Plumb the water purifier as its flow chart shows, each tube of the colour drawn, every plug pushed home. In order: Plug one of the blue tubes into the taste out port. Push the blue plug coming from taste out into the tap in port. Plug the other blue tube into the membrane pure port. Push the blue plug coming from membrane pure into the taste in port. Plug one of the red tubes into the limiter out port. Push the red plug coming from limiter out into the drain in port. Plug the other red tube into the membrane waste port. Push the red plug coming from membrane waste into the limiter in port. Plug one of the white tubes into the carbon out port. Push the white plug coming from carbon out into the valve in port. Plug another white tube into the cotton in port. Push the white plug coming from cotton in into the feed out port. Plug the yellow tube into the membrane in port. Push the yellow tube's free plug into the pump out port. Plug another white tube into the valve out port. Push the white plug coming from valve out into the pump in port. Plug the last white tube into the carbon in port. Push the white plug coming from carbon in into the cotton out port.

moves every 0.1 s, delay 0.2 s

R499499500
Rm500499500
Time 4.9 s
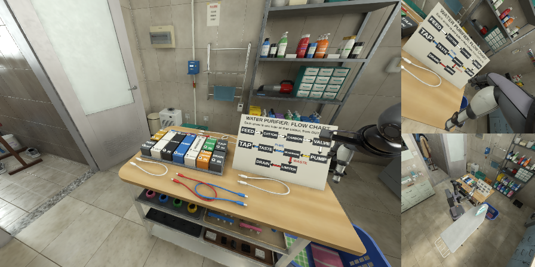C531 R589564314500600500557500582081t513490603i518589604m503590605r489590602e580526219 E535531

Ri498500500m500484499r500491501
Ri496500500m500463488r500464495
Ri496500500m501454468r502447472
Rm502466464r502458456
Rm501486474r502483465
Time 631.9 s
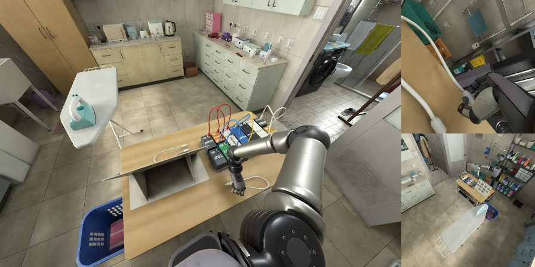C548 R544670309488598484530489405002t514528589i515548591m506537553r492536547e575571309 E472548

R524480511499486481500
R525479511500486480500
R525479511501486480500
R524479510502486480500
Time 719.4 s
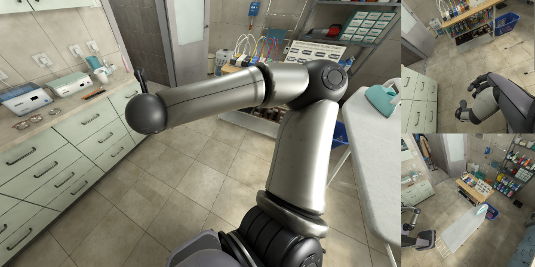C548 R463568330429548551570557544014t514521591i514558592m505537562r492534555e550529306 E472548

B552482473
B556480471
B560479469
B563478467
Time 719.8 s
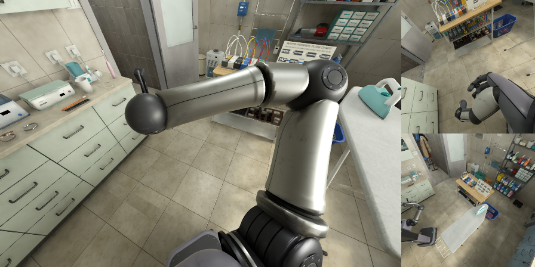C548 R463568330429548551570557544014t514521591i514558592m505537562r492534555e550529306 E472548

B566477466
B568476464
B570475463
B572474462
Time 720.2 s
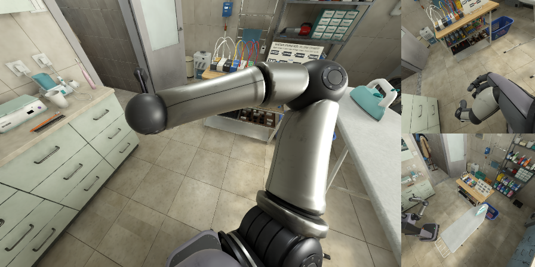C548 R464568330429548551570557544014t514521591i514558592m505537562r492534555e550529306 E472548

B573474462
B574473461
B574473461
B574473461
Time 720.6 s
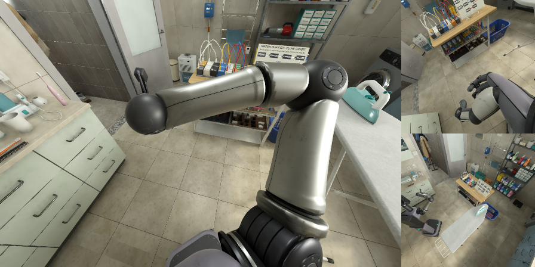C548 R464568330429548551570557544014t514521591i514558592m505537562r492534555e550529306 E472548

B573474462
B573474462
B571475463
B569476464
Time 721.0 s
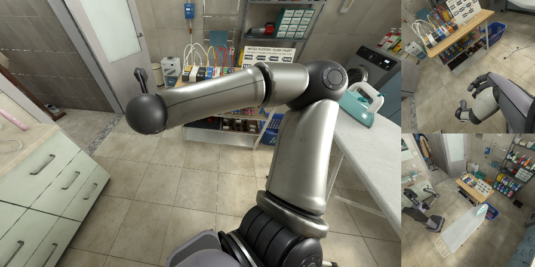C548 R463568330429548551570557544014t514521591i514558592m505537562r492534555e550529305 E472548

B567476465
B565477466
B562478467
B558480469
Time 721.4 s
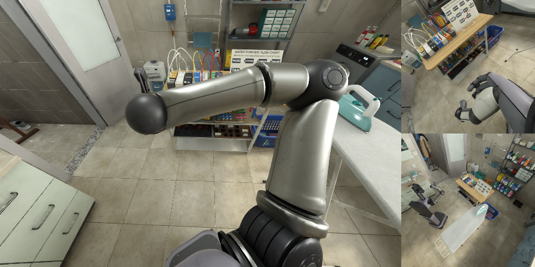C548 R464568330429548551570557544014t514521591i514558592m505537562r492534555e550529305 E472548

B555481471
B551482474
B547484476
B542486478
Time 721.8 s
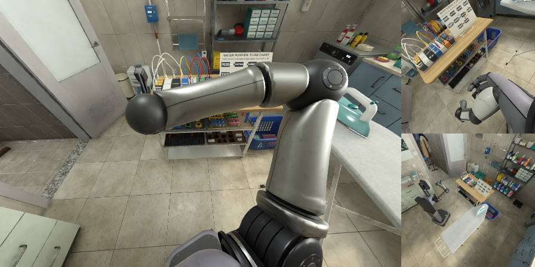C548 R463568330429548551570557544014t514521591i514558592m505537562r492534555e550529305 E472548

B537488481
B532489483
B527491486
B521493489
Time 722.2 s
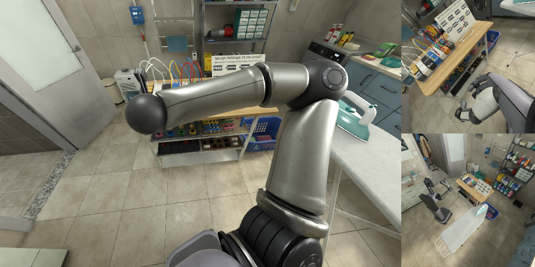C548 R463568330429548551570557544014t514521591i514558592m505537562r492534555e550529305 E472548

B515495492
B510496495
hold
hold
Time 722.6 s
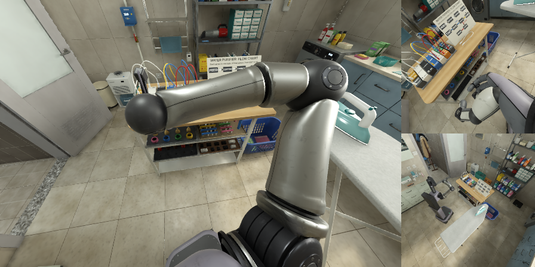C548 R463568330429548551570557544014t514521591i514558592m505537562r492534555e550529305 E472548

hold
hold
hold
hold
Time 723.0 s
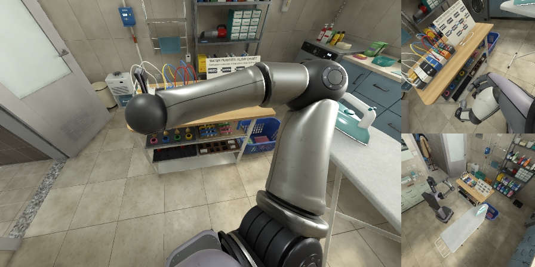C548 R463568330429548551570557544014t514521591i514558592m505537562r492534555e550529305 E472548

R500500500
R504503503498502499500
R512509511496506497500e504501500
R523517520491511495500e508502499
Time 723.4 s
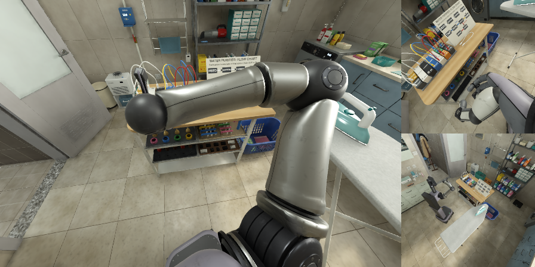C548 R463568330429548551570557544014t514521591i514558592m505537562r492534555e550529305 E472548

R537525529487516492500e512504499
R550533534482521491500e516507499
R563540536478525490500e519509499
R574547533473529490500e522510498
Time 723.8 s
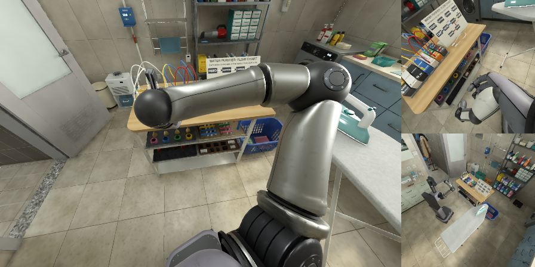C548 R471574336437556554576556531014t514521591i514558592m505537562r492534555e552530305 E472548

R584551527470532491500e524512497
R590554517467534493500e526514496
R592554507465534495500e527516496
R590553496464534498500e527518495
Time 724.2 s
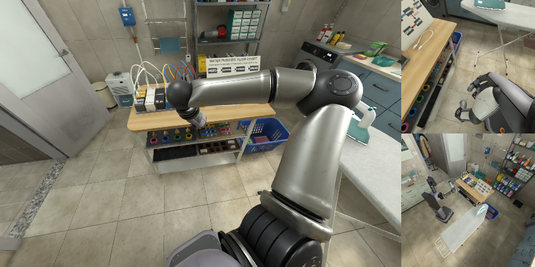C548 R495590348461577550586550489014t514521591i514558592m505537562r492534555e560533305 E472548

R585551487465534500500e526519495
R578548480467533502500e525519494
R570544475469531504500e523519494
R560538472473528505500e521518493
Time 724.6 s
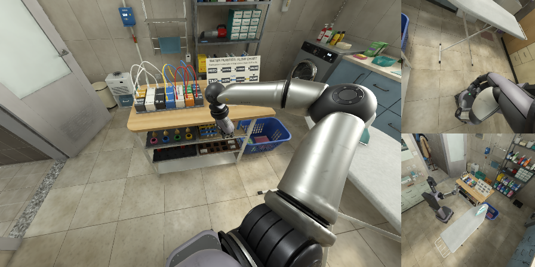C548 R527608348480595525572532439014t514521591i514558592m505537562r492534555e569539303 E472548

R550532472477525506500e518516493
R539526474481521505500e515515494
R530520479485517505500e511512496
R521515484489512503500e508510497
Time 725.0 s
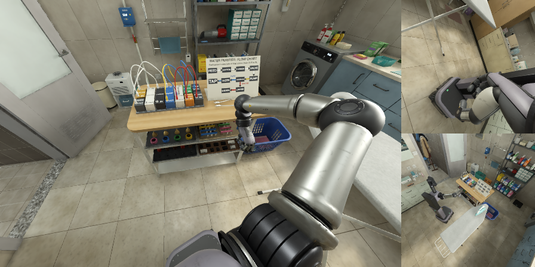C548 R549623338478598499545509411014t514521591i514558592m505537562r492534555e577546300 E472548

R512508490494507502500e505506498
R505504494e502502499
R501500498499501500500e500500500
hold
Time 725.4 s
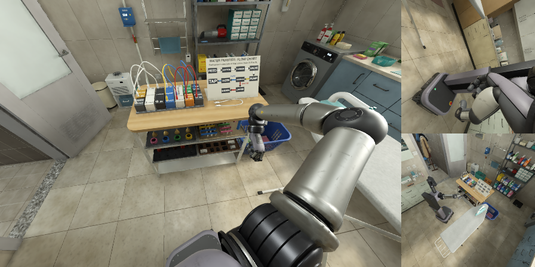C548 R557629332472595489529497404014t514521591i514558592m505537562r492534555e580549299 E472548

hold
hold
B501500500
B505498501
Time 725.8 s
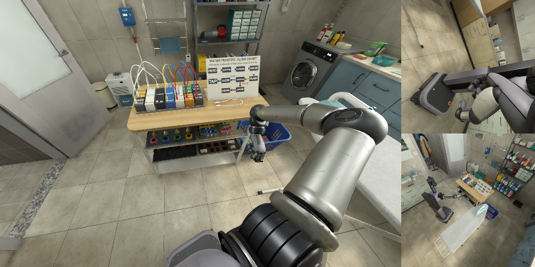C548 R558629332472595488528496404014t514521591i514558592m505537562r492534555e580549299 E472548

B512494502
B521489503
R499501502 B529485505
B537481506
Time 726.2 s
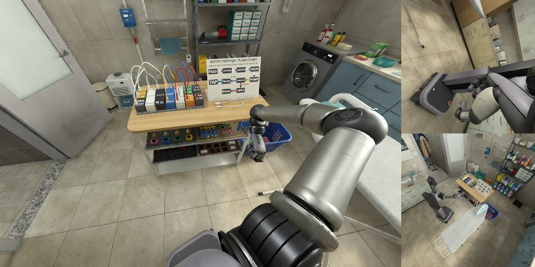C548 R558629332472595489528497404014t514521591i514558592m505537562r492534555e580549299 E472548

B545478508
B551475508
B556473509
B560471510
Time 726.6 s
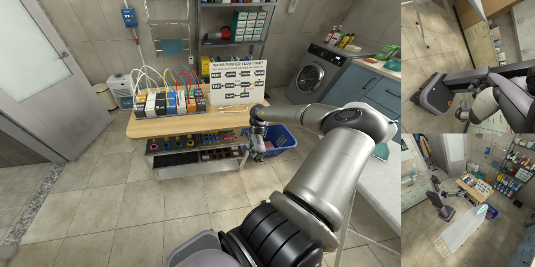C548 R558629332472595488528497404014t514521591i514558592m505537562r492534555e580550297 E472548

B564469511
B566468511
B566467511
B566468511
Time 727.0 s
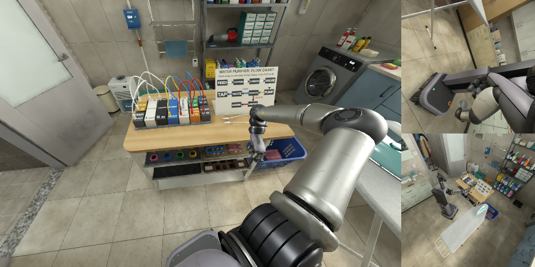C548 R558629332472595488528496404014t514521591i514558592m505537562r492534555e581549295 E472548

B565468511
B562470511
B558471510
B554474509
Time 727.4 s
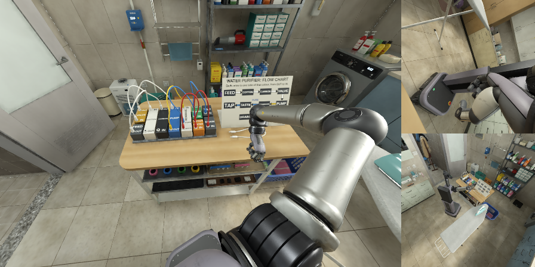C548 R558629332472595488528496404014t514521591i514558592m505537562r492534555e580549295 E472548

B548477508
B541480507
B533483506
B526487504
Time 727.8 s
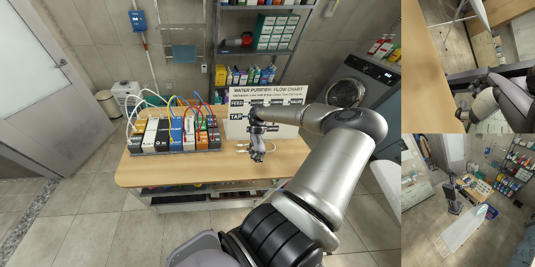C548 R558629331472595488528496404014t514521591i514558592m505537562r492534555e580549296 E472548

B517492503
B509496501
hold
hold
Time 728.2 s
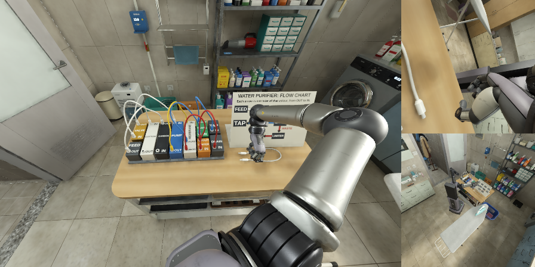C548 R558629331472595488528496404014t514521591i514558592m505537562r492534555e580549298 E472548

hold
hold
R499504503500503500500
R498509507500506499500
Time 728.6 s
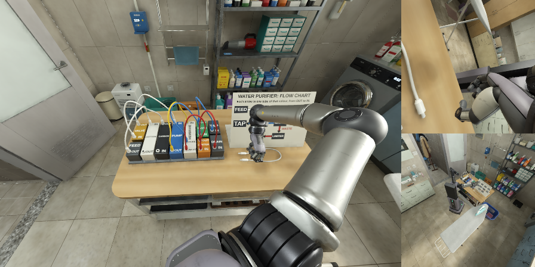C548 R558629332472595488528496404014t514521591i514558592m505537562r492534555e580549299 E472548

R496518514500511498500
R495525520501515498500
R495531521501516498500
R496532518501515498500
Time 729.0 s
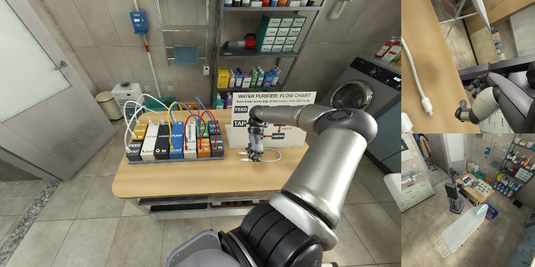C548 R557633335472596490520496402014t514521591i514558592m505537562r492534555e579551301 E472548

R497527511501511498500
R498520506501507499500
R499511502
hold
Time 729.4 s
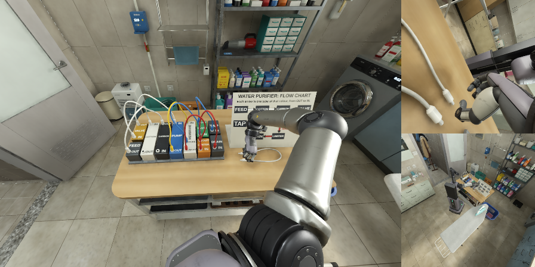C548 R556643341474596495504496400014t514521591i514558592m505537562r492534555e574558307 E472548

hold
hold
R502505499500501500500
R505511499
R507518498500501499500
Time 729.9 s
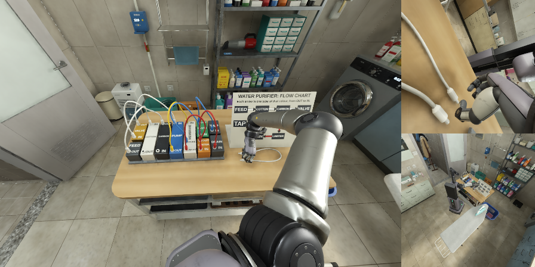C548 R556646341473596496502497400014t514521591i514558592m505537562r492534555e574559308 E472548

R507520499
R505517498e499512503
R503512499e502511500
R501506499
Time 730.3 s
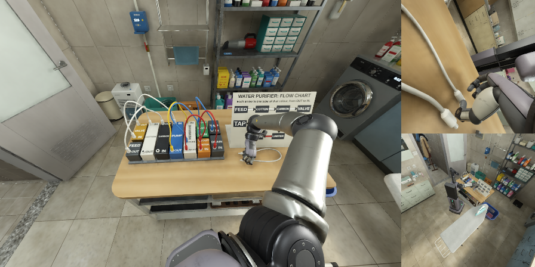C548 R558651341474596496501496400014t514521591i514558592m505537562r492534555e573562310 E472548

hold
hold
hold
hold
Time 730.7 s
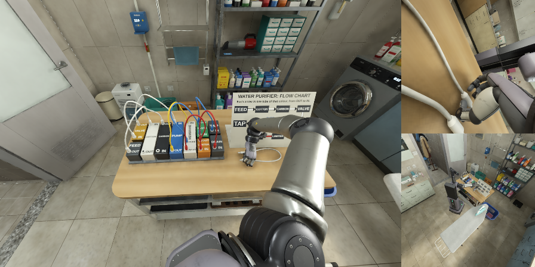C548 R559654341474597496501497400014t514521591i514558592m505537562r492534555e573565310 E472548

hold
hold
hold
hold
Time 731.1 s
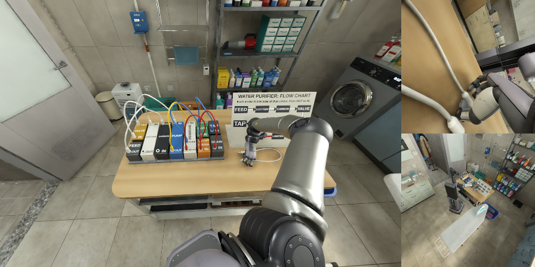C548 R559654341474597496501496400014t514521591i514558592m505537562r492534555e573565310 E472548

hold
hold
R499500499
hold
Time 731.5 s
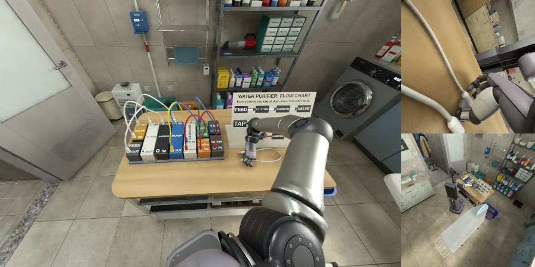C548 R559654341474597496501496400014t514521591i514558592m505537562r492534555e573565310 E472548

R499501499
hold
hold
hold
R500499499
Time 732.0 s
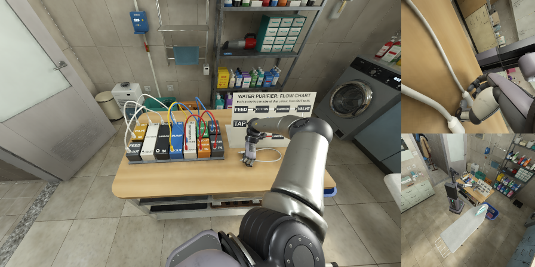C548 R559654341474597496501496400014t514521590i514558592m505537562r492534555e573565310 E472548

R500498499t500504500i500496500
Rt500505500i500495500
Ri501495500
Ri501495500
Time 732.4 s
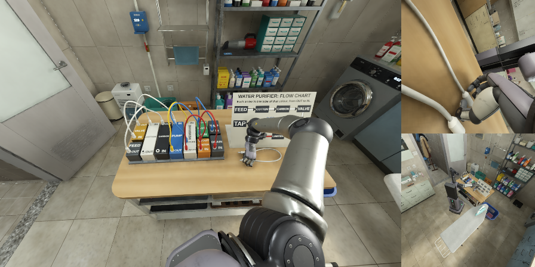C548 R559654341474597496501496400011t514523590i514556592m505537562r492534555e573565310 E472548

R499499500i501495500
Rt500502500i500495500
Rt501498500i500499500
Rt501501498i500498498m500500499
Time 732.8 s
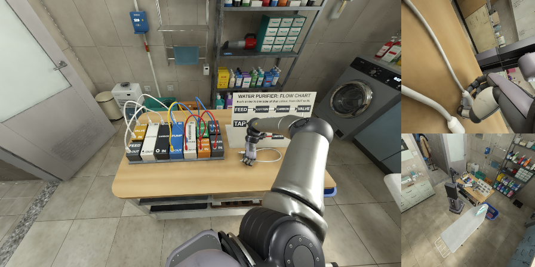C548 R559654341474597496501496400005t514526591i515550592m505537562r492534555e573565310 E472548

Rt501504498i501496497m500500497r500500497
Rt500506497i501495497
Rt500505498m500500497
Rt500506498i501494498m500500497r500500498
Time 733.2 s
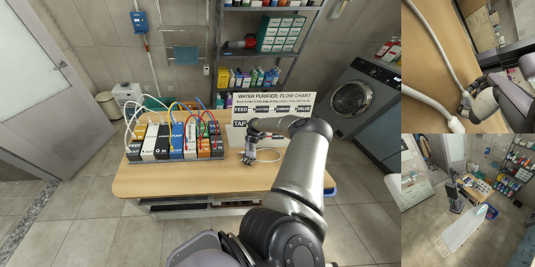C548 R559654341474597496501496400004t515526590i515549591m506537560r492534554e573565310 E472548

Rr500500498
Rm500500497r500500498
Rt501506498r500500498
hold
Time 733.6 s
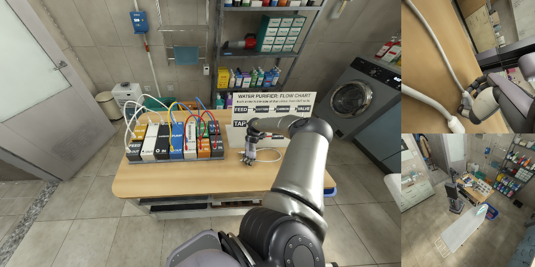C548 R559654341474597496501496400004t514527590i515548591m506537556r492534551e573565310 E472548

R499498499t501508497i501493496m500500498r500501498
R499495499t502513494i503488493
R500490499t502517491i503485490m500501499
R502483498500499498500m500501499r500501499
R505478497499497495500i504484489
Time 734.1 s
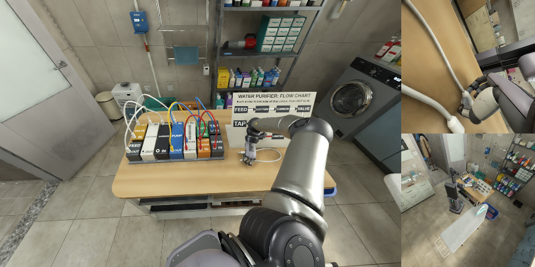C548 R559654341474597496501496400003t515527590i515548591m506537554r492535548e573565310 E472548

R509477496497494490500t502516492i503483489
R511479496496492486500
R509486497497493488500
R505492498
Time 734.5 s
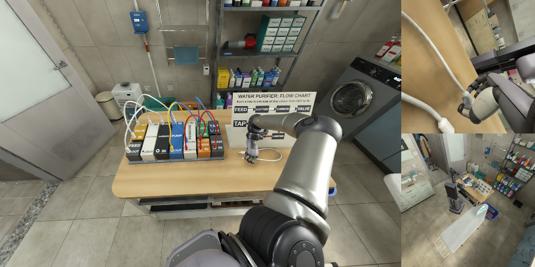C548 R560648340479598495504496400003t514528589i515548591m506538553r492536547e575562308 E472548

hold
hold
hold
R505494498499496493500
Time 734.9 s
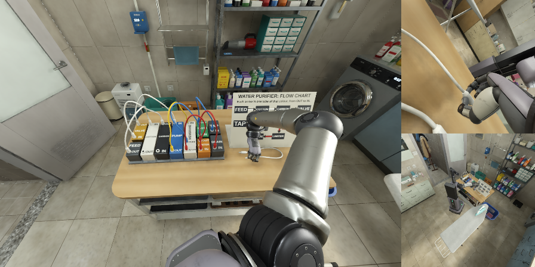C548 R563644340489599491509492401002t514528590i516548592m506538553r492536547e573559308 E472548

R511488496498492486500
R516484494498489481500
R518483493498488479500
R518483493498488479500
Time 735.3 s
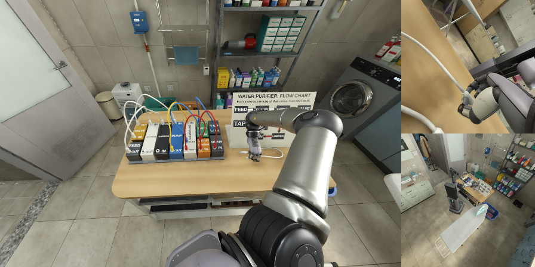C548 R565643339496599490512491401002t514528590i516548592m506538553r492536547e572557309 E472548

R519483493499488479500
R518483492499488479500
R518484492500488479500
R518484492501488479500
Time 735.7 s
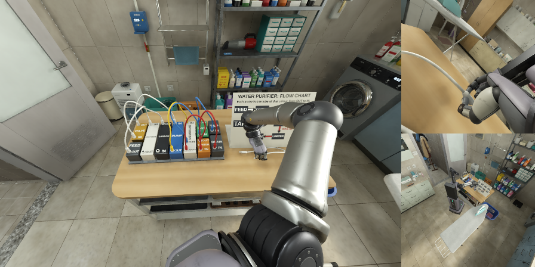C548 R572637337522597489523484404002t514528590i516548592m506538553r492536547e568552310 E472548

R518484493502488479500
R518484492503488479500
R518484492503488479500
R519484491504488479500
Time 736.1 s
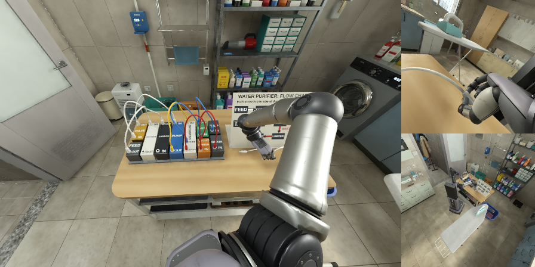C548 R580632335546589495532478408002t514528590i516548592m506538553r492536547e564546310 E472548

R519484492504488479500
R519485492505488480500
R519485492505487480500
R523482492504487481500
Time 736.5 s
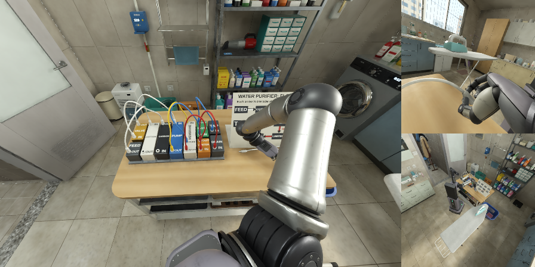C548 R587626333566575507539473412002t513528589i516548592m506538553r492536547e560541310 E472548

R527479494502486482500
R532474496499485483500
R536471498496484483500
R539469499494484483500
